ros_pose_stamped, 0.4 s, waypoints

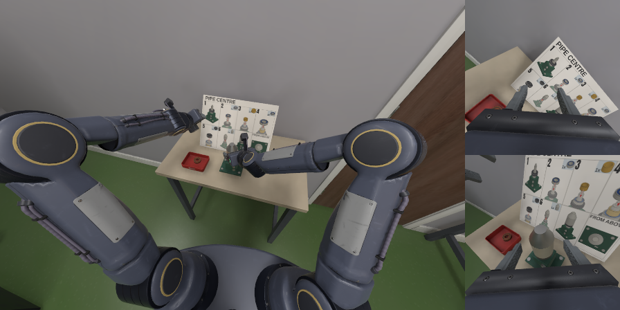R 542 60 158, 73 40 -56, 48 -88 0, 85. L 623 244 260, 83 -5 -56, 29 -81 51, 60. Base. Head 7 48. Camera 51 10 692, 66 8 -75, 12 -99 0
right_pose: {position: {x: 0.5420, y: 0.0605, z: 0.1584}, orientation: {x: -0.855, y: -0.218, z: -0.456, w: 0.116}}
right_gripper: {position: 0.0853}
left_pose: {position: {x: 0.6232, y: 0.2436, z: 0.2597}, orientation: {x: 0.843, y: 0.262, z: 0.439, w: 0.168}}
left_gripper: {position: 0.0604}
base: {forward: 0.0000, left: 0.0000, turn_left: 0.000}
head: {pan: 0.122, tilt: 0.842}

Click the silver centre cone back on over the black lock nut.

right_pose: {position: {x: 0.4993, y: 0.0379, z: 0.2047}, orientation: {x: -0.856, y: -0.218, z: -0.455, w: 0.115}}
left_pose: {position: {x: 0.6234, y: 0.2441, z: 0.2595}, orientation: {x: 0.843, y: 0.262, z: 0.439, w: 0.168}}
base: {forward: 0.0004, left: 0.0007, turn_left: 0.001}
